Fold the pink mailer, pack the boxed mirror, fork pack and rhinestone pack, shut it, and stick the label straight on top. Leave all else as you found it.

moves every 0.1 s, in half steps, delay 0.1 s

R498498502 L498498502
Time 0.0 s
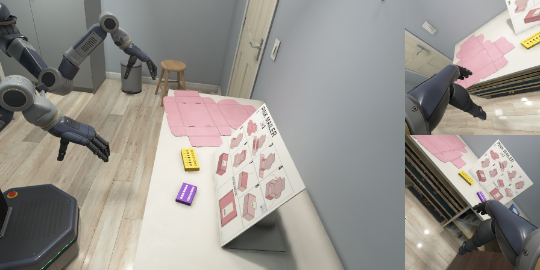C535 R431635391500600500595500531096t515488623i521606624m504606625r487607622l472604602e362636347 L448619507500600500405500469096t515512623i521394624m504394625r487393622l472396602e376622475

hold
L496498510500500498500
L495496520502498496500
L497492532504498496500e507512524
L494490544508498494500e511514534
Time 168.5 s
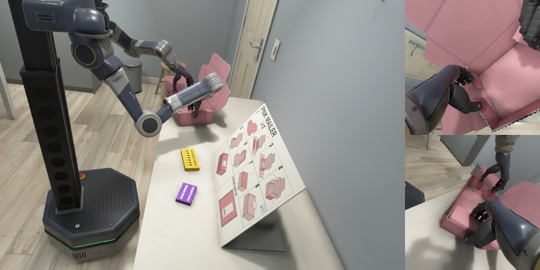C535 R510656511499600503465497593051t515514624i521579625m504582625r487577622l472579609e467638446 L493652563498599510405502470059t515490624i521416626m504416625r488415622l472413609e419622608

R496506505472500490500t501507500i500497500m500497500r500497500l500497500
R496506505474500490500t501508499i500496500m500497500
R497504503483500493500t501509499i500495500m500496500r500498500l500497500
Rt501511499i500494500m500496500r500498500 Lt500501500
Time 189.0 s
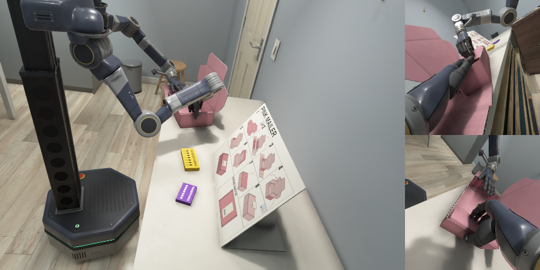C535 R510656508499600503465497594044t515516625i521574625m504575626r487569622l472572609e466637446 L487671561516583447452554570031t559397574i527357597m504346602r482355597l461376583e411598624

Lt501503504l496505505
Lt501503503l496505505
Lt501502503l496505505
Ll496504504
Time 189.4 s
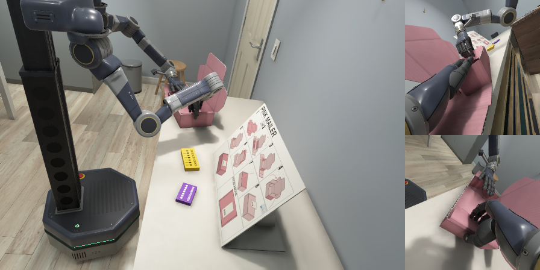C535 R510656508499600503465497594044t515516625i521574625m504575626r487569622l472572609e467637446 L487671561517583447453554570030t556397574i527357597m504346602r482355597l460377585e410598624

Lt501502503
Lt501503504
Ll497505505
L499524498502500509500t502503503
L497526497501500513500
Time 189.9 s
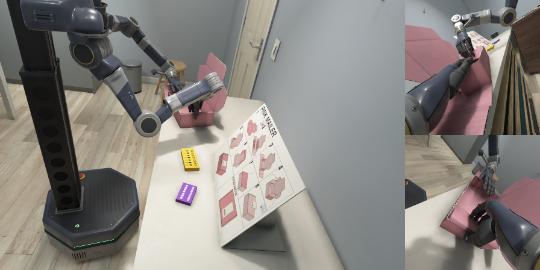C535 R510656508499600503465497594044t515516625i521574625m504575626r487569622l472572609e467637446 L487671561517583447453554570030t555396575i527357597m504346602r482355597l460377585e410598624

L494528498500500515500
L492530498499500516500t502502502
L495532496500500515500
L499532498501500513500
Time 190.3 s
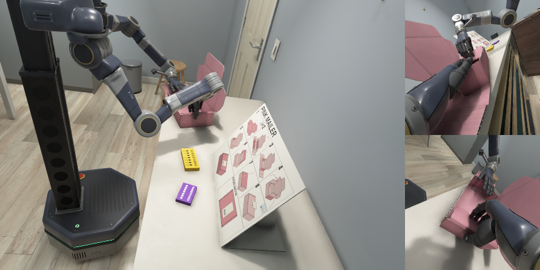C535 R510656508499600503465497594044t515516625i521574625m504575626r487569622l472572609e467637446 L486671560513583446451553569030t555396575i527357597m504346602r482355597l461377585e411597624

Lt502502502
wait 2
Ll495506506
Ll494506506
R504502499
hold
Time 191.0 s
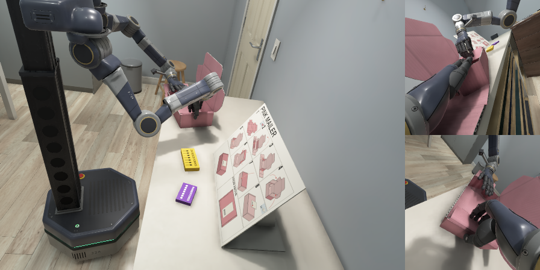C535 R510656508499600503465497594044t515516625i521574625m504576626r487569622l472572609e467637446 L486671560513583445451553569030t555396574i527357597m504346602r482355597l461376584e411598624

L500530500
hold
Ll494507507
hold
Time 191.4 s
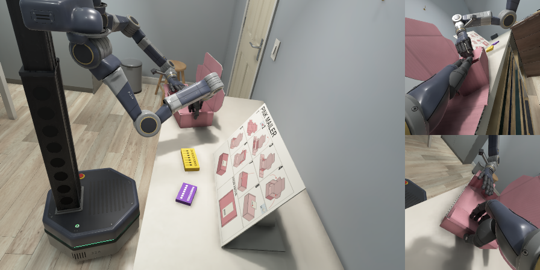C535 R510656508499600503465497594043t515517625i521574625m504576626r487569622l472572609e467637446 L486671560513583445451553569030t555396574i527357597m504346602r482355597l461376584e411598624

R501502498504502501500 Ll494507506
R501504498506502502500 Ll493506505
R499506502496500499500 Ll493506505
R500506506483500495500 Ll494506505
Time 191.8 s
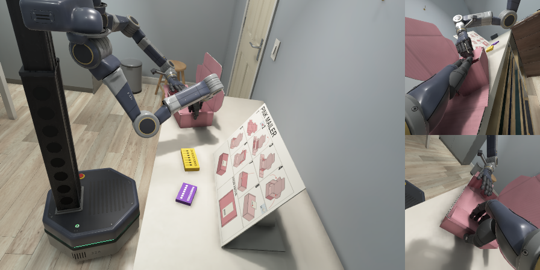C535 R510656508500600503466497594043t515517625i521574625m504575626r487569622l472572609e466638445 L486671560513583445451553569030t555396574i527357597m504346602r482355597l460377585e411598624

R500506506473500492500
R500506506472500490500
R501506504481500493500
Ll495506505
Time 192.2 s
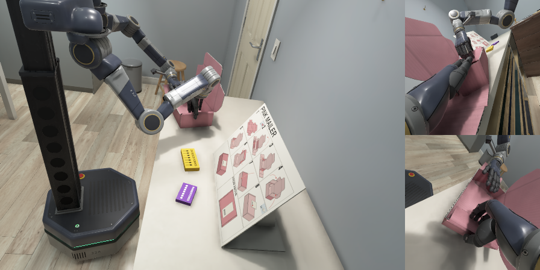C535 R510657508506599486466515593043t515516625i521574625m504575625r487569622l472572609e469636447 L486671560513583445451553569030t555396574i527357597m504346602r482355597l460378586e411598624

Lt501503503
hold
R502502499498500499500t500505499i500499500m500499500 Lt501502504l495505505
R504510493490500497500t501509499i500496500m500498500e506496493 Lt505504503
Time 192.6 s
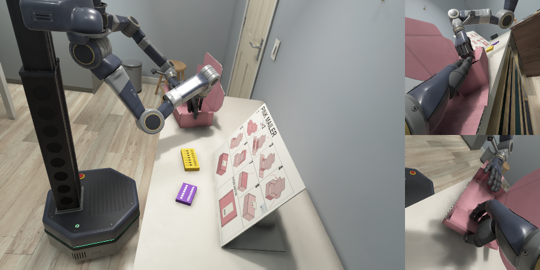C535 R510657508506599485466516593043t515517625i521574625m504575625r487569622l472572609e469635447 L486671560513583445451553569030t554396574i527357597m504346602r482355597l460379586e411598624

R506518485483500495500 Lt504503503l495505505
R506520485483500495500t500507499i500496500m500496499r500498499l500498500 Lt500502504l495504504
R505514491487500496500t500505499i500496499m500496499l500497500 Lt502503503
R503510497490500497500t500504500i500496500m500496500l500497500 Lt499502503
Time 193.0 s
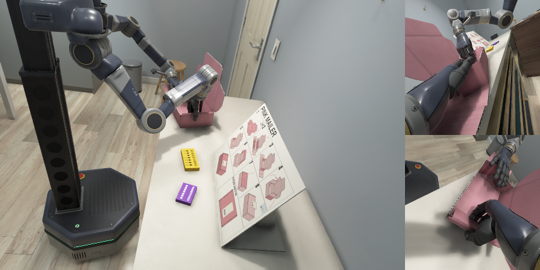C535 R511660505510596475467527590032t515525624i521570625m504572625r487568621l472571609e470635447 L486671560513583445451553569030t556396575i527357597m504346602r482355597l460377585e411598624

R504508499494500498500t500503500i500497500l500498500 Ll495505505
R502506499496500499500t500503500i500497500m500498500l500498500 Lt499501503
Rt500503500i500497500m500497500l500497500 Lt500501503
Rt500503500i500497500 Lt499501503l496506506
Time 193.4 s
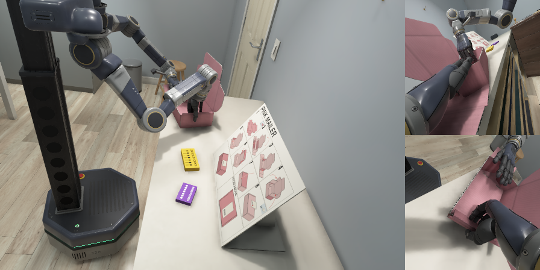C535 R511661505511595471467531589025t515528624i521567625m504569625r487567621l472567609e471634447 L486671560513583445451553569029t553396575i527357597m504346602r482355597l459375583e411598624

Rt500504500i500496500m500497500l501497500 Lt500502502
Rt500506498i500495499m500497499l501497500
Rt500507498i500494499m500496499 Lt503503502l496507506
R502502501t500508498i500494499l500498500 Lt502502502
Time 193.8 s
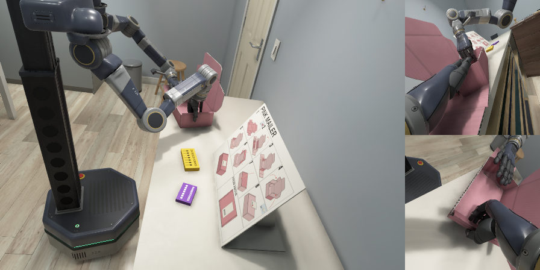C535 R511661505511595471467531589021t515530623i521565625m504566625r487567621l473564609e471634447 L486671560513583445451553569029t551395574i527357597m504346602r482355597l460376584e411598624

Rt501508498i500494499m500497500 Lt501501503
R502502501502500501500t501510498l500499500 Ll495507506
R502502501504500501500t501511497i500494498m500497499l500499500 Lt499501503
R502500501510500503500t501513497i500494498m500497499l500498500 Lt502503503l495506506
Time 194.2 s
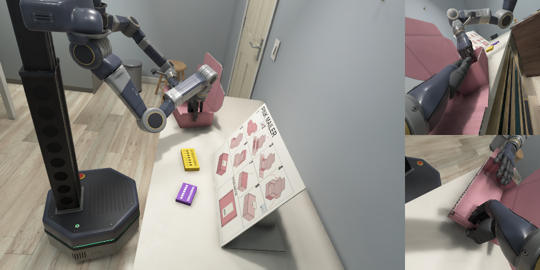C535 R511661505511595471467531589016t516532623i521562625m504563625r487567621l473562609e471634447 L486671560513583445451553569028t552395574i527357597m504346602r482355597l460379587e411598624

R502498501515500506500t501513496i499493498m500496499 Lt501503502
R502498499519500507500t501515496r500499500 Lt504503502
R502500501517500507500t501516495i499494499l500499500 Lt503502502l495505505
R502500501513500506500t501516494i500494498m500497499l500499500 Ll495504504
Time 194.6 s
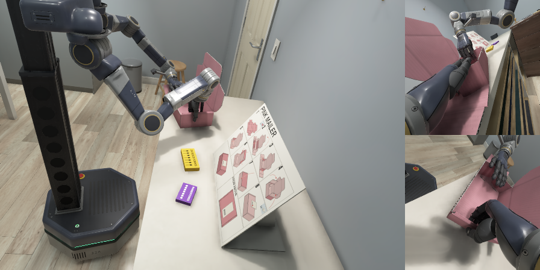C535 R511661504507598482467519592011t516534623i520559624m504560624r487567621l473560609e469636445 L486671560513583446451553569029t551395574i527357597m504346602r482355597l460378586e411598624

R501500502t501518494i500492498m501496499r500499500l500498500 Lt500502502
Rt502518493i500491497 Lt500502502
Rt502519493m500496499r500498500 Lt502502502
Rt502521492i500490496m500495498l500499500
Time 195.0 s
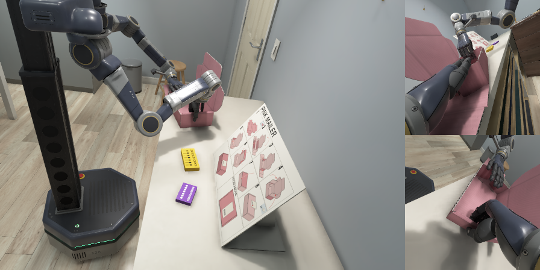C535 R512660504505599486467515593009t516535623i521558625m504559624r487566621l472558609e468636445 L486671560513583446451553569029t550395574i527357597m504346602r482355597l460376584e411598624

Rr500498500
Rt502523491i499489496m500495498r500498500 Lt501502502
Rt502524490m500495498 Lt500501502
R500504506496498499500t502525490i499489496r500498500 Lt499501502
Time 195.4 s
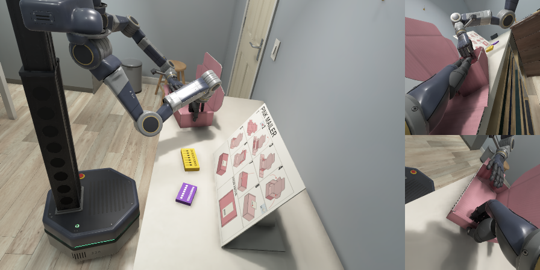C535 R512660504505599486467515593008t516535623i521558624m504559624r487563621l472558609e468636445 L486671560513583446451553569029t551395574i527357597m504346602r482355597l460376584e411598624

R499512510483498493500t503526489i500488496m501494498r500498500 Ll495506506
R497518512474500490500t503526488i500488495r500498500
R497520512475500493500t503528487i499488495r500497499
R497524510483500495500t503529486 Ll495507507
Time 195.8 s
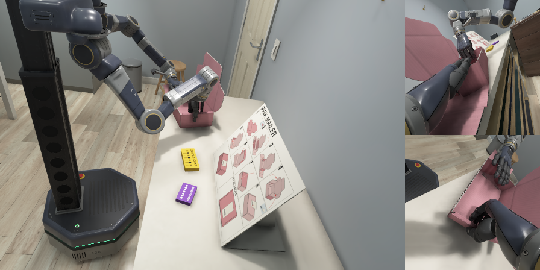C535 R512661504511596473468529590007t516535623i521556624m505557624r487561621l472558609e470635446 L486671560513583446451553569028t549395574i527357597m504346602r482355597l460376584e411598624

R498524506490500497500t503531485r501498499
R500524506i500489495m500496498
R500524506
Rt504533484i500489495
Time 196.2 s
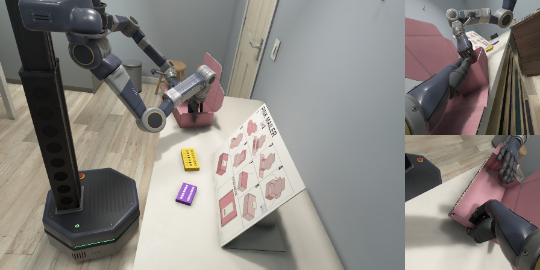C535 R511663504513594468469534589005t515534623i521553622m505554622r488559620l472558609e470635447 L486671560513583446451553569028t549395574i527357597m504346602r482355597l459376584e411598624

Ll496508506
Rt504535483i499489496m500496499r500499500
Rt504536482
Rt505537481i498488495 Ll496504504
Ll496503503
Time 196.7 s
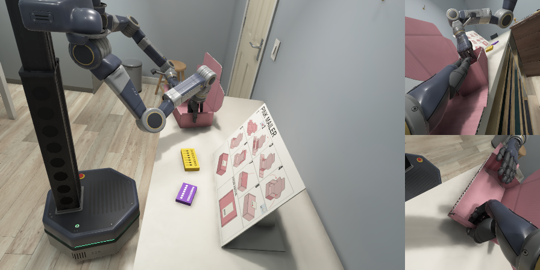C535 R512663504513594469469534589005t516534623i522552622m505554622r488558620l472558609e470635447 L485671560512583446451553569028t549394574i527357597m504346602r482355597l460380587e411598623

Rt505539479i499487494m500495498r500499500 L504516501l496503503
L505478497l496504504
L508436488504494507500
L512410466515484500500t502500500l501500500
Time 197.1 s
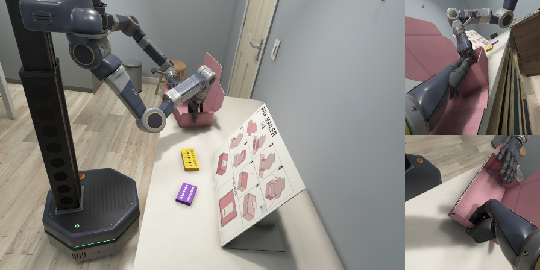C535 R512663505512594469468533589004t516534623i520552622m505554622r488557620l472558609e470635447 L485669560511584447449551569029t550396576i527357597m504346602r482355597l457381588e411595624

Ri499486494r500498500 L511408449527474493500t503500499l504496497
L510412438532470491500t504500498l504495496
L510426445529474492500t504500499
L507460469516486494500
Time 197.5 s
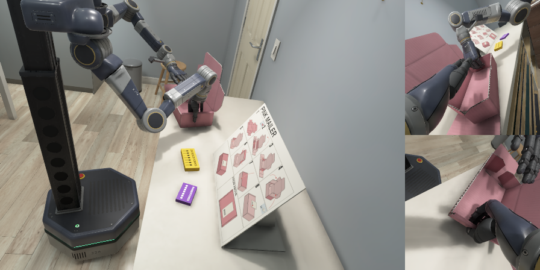C535 R512663505512594469468533589004t516534623i520553622m505555623r488556620l472558609e470635447 L489650551522591465439541568029t553396575i527357597m504346602r482355597l459378587e410575626

Rr500499500
hold
hold
hold
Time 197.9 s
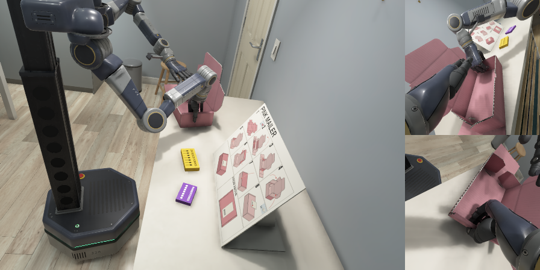C535 R512663505512594469468533589004t516534623i520553622m505555623r488555620l472558609e470635447 L490645547526593473435537567030t556396575i527357597m504346602r482355597l460377585e413568624

hold
Lt505503502i499503503m500501501
Lt521524515i498512513m500508508r501504504
Lt519554533i496523520m500525518r502514513l502504505
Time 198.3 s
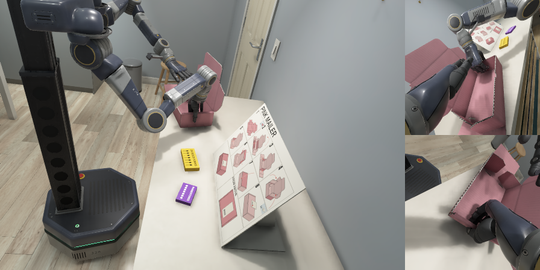C535 R512663505512594469468533589004t516534623i520553622m505555623r488555620l472558609e470635447 L490645547526593473436538567030t558398576i526358599m504347603r482355597l460377585e412568625

Lt493580545i495531522m500539520r504524518l506507508
Lt448591535i497523514m500537514r504524516l509514513
Lt443567517i498515507r503525512l509514512
Lt463537502m500509502
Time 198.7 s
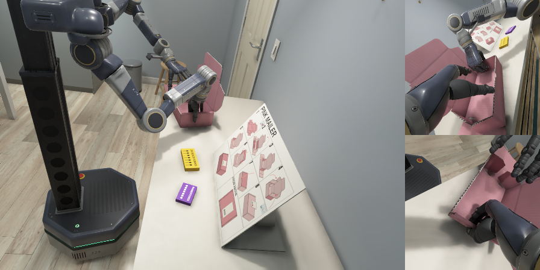C535 R512663505512594469468533589004t516534623i520553622m505555623r488555620l472558609e470635447 L490645547526593473436538567084t544488626i521390623m504388624r486381617l468387596e412568625

Lt487515497l503505504
L501500498t493500500i500502501m500503501r500504501l501503502
L500496479501486502500t494489501i500510501m500511500r500511500l501508505
L494490455504466507500i500511501m500512500r500512500l501509505
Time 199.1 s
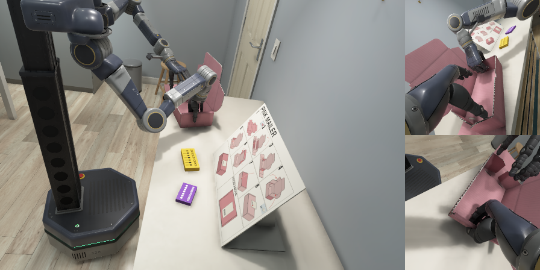C535 R512663505512594469468533589004t516534623i520553622m505555623r488555620l472558609e470635447 L490645547526593473434537566096t518510624i521397625m504395626r487394622l471396602e412568625

Rr500499500 L493486440505456510500t499489500i500511500m500511500r500512500
L493484438506454508500t500492499i500509499m500512500r500512500l501508503
L493488438506454508500t500491500i500509500m500512500r500512500l500510503
L494492440506454508500t500489500i500510500m500512500r500512500l500509502
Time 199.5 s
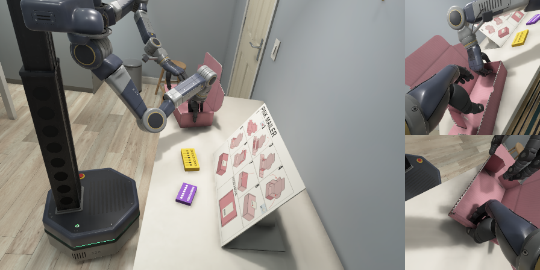C535 R512663505512594469468533589004t516534623i520553622m505555623r488554620l472558609e470635447 L488642534527595485415530542068t515495625i521412626m504411626r487411622l472407608e424564618

Rr500498500 L499504439502456501500t500498500i500502500m500504500r500505500l500507501e596540428
L503514438493460488500t500487499i500506499m500502499r500504500l500506500e586580425
Re498504501 L508522438487460480500t500498500i500505500m500505500r500504500e578600418
L510528438485460479500t500497500m500505500l500505500e568602403
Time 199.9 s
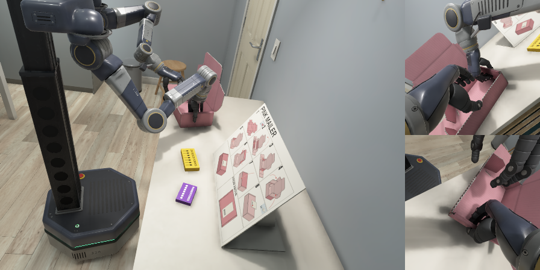C535 R512663505512594469468533589004t516534623i520553622m505555623r488554620l472558609e471635447 L489644519535593492407536507048t515483624i521421625m504419625r487420622l472418609e448579599

Rr500497499 L507530440488460478500t500499500m500504500l500503500e554600393
L508528442490462478500t501483497i500508499m500503499e539588388
L510532445492474485500t499500500i500501500m500501500e523564405
L513538448t500502500i500499500e512542431
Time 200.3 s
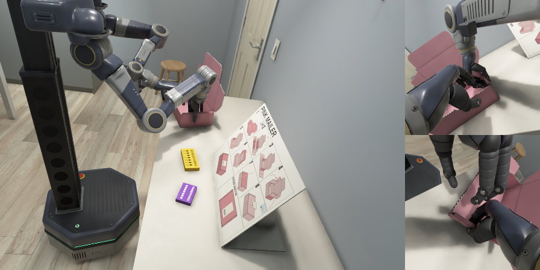C535 R512663505512594469468533589004t516534623i520553622m505555623r488553620l472558609e470635447 L491649507549587495414547482036t516476623i521427625m504424625r487423622l472421609e456594581

R498520499496500501500 L512528466
L506512487500500500500
Lt500501500
hold
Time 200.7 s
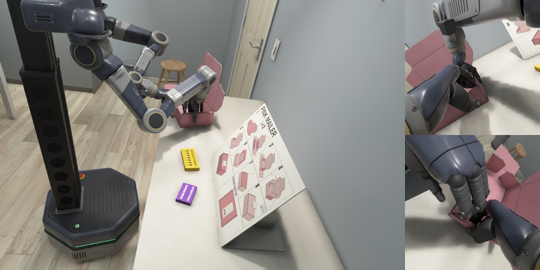C535 R512663505512594469468533589004t516534623i520553622m505554623r488553620l472558609e471635447 L493654501550586496415549480044t515482624i521424626m504424625r487423622l472421609e457600571

L499500502
Li501500500
hold
L501500504
hold
L499500502
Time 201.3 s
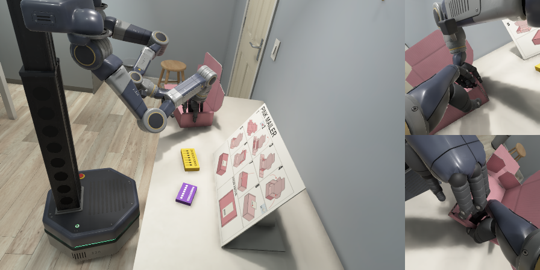C535 R512663505512594469468533589004t516534623i520553622m505554623r488553620l472558609e471635447 L493654501550586496415548480044t515482624i522424626m504424625r487423622l472421609e457600571

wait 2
Rt504536482i500487495m500496498 L499508502i499500500
Rt503529487i500491497m500498499r500499500 L499516502
Rt502523491i500495498m500499500 L499518502
Rt502519493i499496499m500500501 L501520502
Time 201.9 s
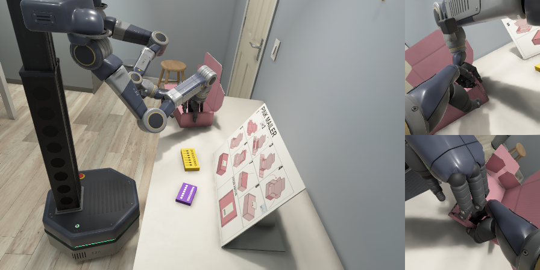C535 R512663505512594469468533589005t516534623i521553622m504555623r488553621l472558609e471635447 L493654501551586496415549480044t515482624i521422625m504424625r487423622l472421609e457601571

Rt501517495i500498500m500501501r500499500 L503522503i500503500
R498518499t501515496i500498500m500501501 L503522503i500504500
Rt501513496m500501500r500500501 L503524503
Rt501512497i500498500 Li500505500
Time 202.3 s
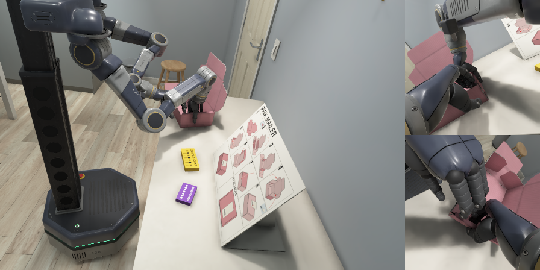C535 R512664505512594468468534588007t516534623i521555623m504556624r488554621l472558609e470635448 L492655501553585496416551479045t515483624i521421625m504424625r487423622l472421609e457602571

Rt501511497 L504522501i500506500
Rr500500499
Rt501510497 Li500507500
hold
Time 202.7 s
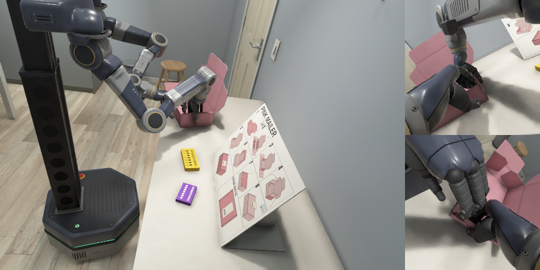C535 R512664505512594468468534588008t515534623i521555624m504557624r488555621l472558609e470635448 L492655501553585496417551479045t515483624i521421625m504424625r487423622l472421609e457602571

Rr500499500 Li500508501
Rt501509498
Rm500501501 Li500509500
Rt501513496i499495498m500499500r500498499 L504520501i500509500
Rt503526489i499489495m500496498r501497499 L504508501
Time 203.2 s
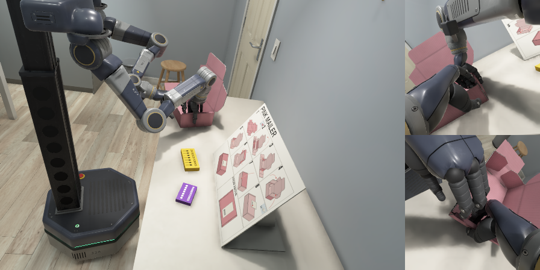C535 R512664505512594468468534588008t515533624i521555624m504557624r487555621l472558609e470635448 L492655501553584496417552479045t515483624i521422626m504424625r487423622l472421609e457602571

Rt505539479i499482491m500492496r501495498 L503492503i500509500e503484505
L500480506e504478509
Rt505538479i500481491m500493497l500499500 L494472513i500505499e501480517
L484474533i500497499e496482536
